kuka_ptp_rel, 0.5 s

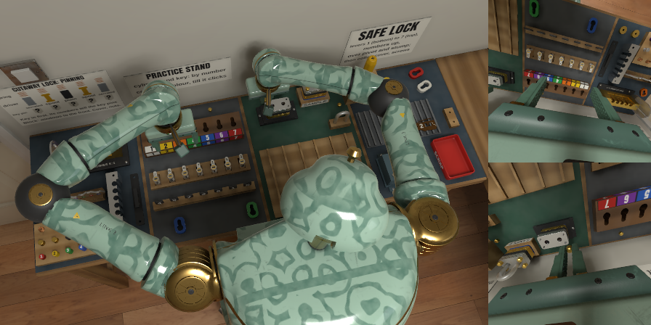R joints 92 12 -89 77 110 -103 98, 556 -33 130, 15 -2 -99, 0 100 -2, 11. L joints 132 52 -116 118 139 -98 91, 419 234 248, 0 -1 -100, -1 100 -1, 84. Torso joints 322. Base. Camera -50 159 1258, 35 -7 -93, -21 -98 0

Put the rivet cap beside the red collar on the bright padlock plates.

R: PTP_REL {A1 -2.39, A2 0.10, A3 0.30, A4 -3.25, A5 -2.90, A6 2.11, A7 -4.08}
R: GRIP(0.3)
